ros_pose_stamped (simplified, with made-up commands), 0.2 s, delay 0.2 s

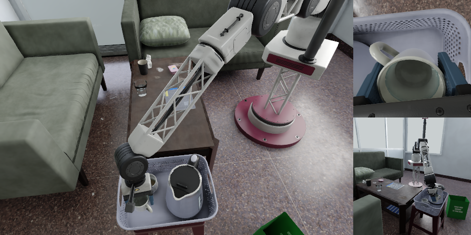R 167 1234 138, -26 22 -94, 64 77 0, 70. Camera -111 1356 872, 43 -53 -73, -78 -62 -1
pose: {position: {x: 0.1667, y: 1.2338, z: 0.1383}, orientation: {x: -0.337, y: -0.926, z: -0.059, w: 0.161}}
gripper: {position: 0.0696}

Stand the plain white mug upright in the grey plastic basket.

pose: {position: {x: 0.1666, y: 1.2334, z: 0.0783}, orientation: {x: -0.337, y: -0.926, z: -0.060, w: 0.161}}
gripper: {position: 0.0596}
